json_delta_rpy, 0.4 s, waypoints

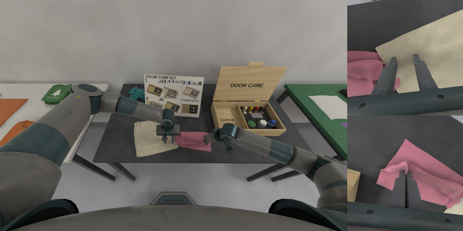R 499 -214 32, 31 17 -94, -29 95 8, 2. L 496 31 26, 0 0 -100, 0 100 0, 36. Base. Head 0 52. Camera 131 -2 772, 61 0 -79, 0 -100 0

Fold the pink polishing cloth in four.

{"right": {"position": {"x": 0.0, "y": 0.1, "z": 0.0}, "rotation": {"roll": 0.0, "pitch": 0.0, "yaw": -0.1}, "grip": 0.00}, "left": {"position": {"x": -0.7, "y": -0.4, "z": -8.1}, "rotation": {"roll": -0.1, "pitch": -0.1, "yaw": 0.0}}}
